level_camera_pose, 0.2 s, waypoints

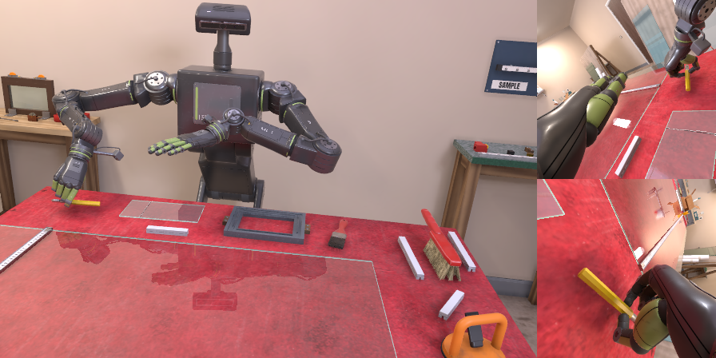R -552 575 1223, -35 93 -7, 20 0 -98, 6, tips 17 28 107, 19 52 107, 7 45 62, -10 43 56, -22 42 51. L -237 450 1257, -36 88 -30, 68 47 56, 29, tips 55 -104 75, 27 -143 97, 5 -153 102, -18 -145 97, -40 -124 84. Base. Camera 593, 2 35 94, 100 -7 0
R362644556465593493520500402006t500500500i500500500m500500500r500500500l500500500 L441612564464588470568547556029t500500500i500500500m500500500r500500500l500500500 B500500500

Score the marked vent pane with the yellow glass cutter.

R361647556463593492520500402000t500502498i501494496l501499501 Li500499500r499500500
